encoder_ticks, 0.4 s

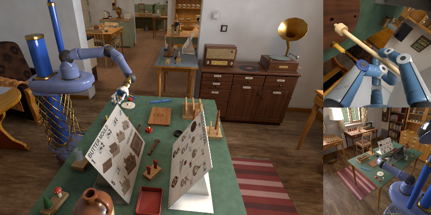R joints -16 80 -57 74 -12 49 106, 541 -363 153, -25 -88 -41, -10 -40 91, 18, tips 0 28 101, 11 4 147, -11 4 147. Torso joints 575. Base. Camera 943 -1521 801, -7 87 -49, 100 9 1
1870,2954,1398,2894,1914,2609,3254,18,0,28,101,11,4,147,-11,4,147,575,0,0,2048

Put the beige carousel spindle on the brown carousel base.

1869,2995,1391,2871,1911,2622,3278,3,0,28,101,2,3,144,-2,2,143,575,0,0,2048
